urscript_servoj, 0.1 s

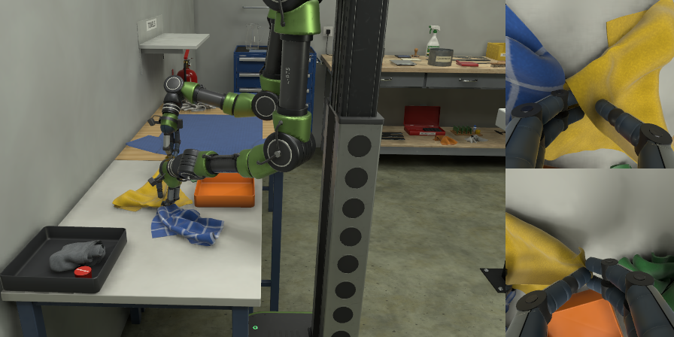R joints 17 -1 101 40 -100 94, 459 -263 117, 0 -1 -100, -23 -97 1, 0, tips 0 -7 145, 12 4 147, -12 2 147. L joints -34 -7 83 49 -13 127, 460 -78 32, 33 -33 -88, 62 -63 47, 11, tips 0 15 145, 12 -13 146, -12 -13 146. Torso joints 749. Base. Camera 164 1305 686, 0 -93 -37, -100 -1 1
servoj([0.2923, -0.0106, 1.7668, 0.7045, -1.7504, 1.6399]) # right
rq_move(255) # right
set_thumb([0.000, -0.007, 0.145]) # right
set_index([0.012, 0.004, 0.147]) # right
set_middle([-0.012, 0.002, 0.147]) # right
servoj([-0.6018, -0.1178, 1.4504, 0.8622, -0.2303, 2.2232]) # left
rq_move(233) # left
set_thumb([0.000, 0.015, 0.145]) # left
set_index([0.012, -0.013, 0.146]) # left
set_middle([-0.012, -0.013, 0.146]) # left
set_torso([0.749])
set_base([0.000, 0.000, 0.0000])

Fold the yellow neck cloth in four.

set_thumb([0.000, 0.013, 0.134]) # right
set_index([0.012, -0.013, 0.137]) # right
set_middle([-0.012, -0.015, 0.137]) # right
servoj([-0.5985, -0.1219, 1.4536, 0.8722, -0.2324, 2.2123]) # left
rq_move(247) # left
set_thumb([0.000, 0.011, 0.145]) # left
set_index([0.012, -0.009, 0.146]) # left
set_middle([-0.012, -0.008, 0.146]) # left
set_base([0.000, 0.000, -0.0001])
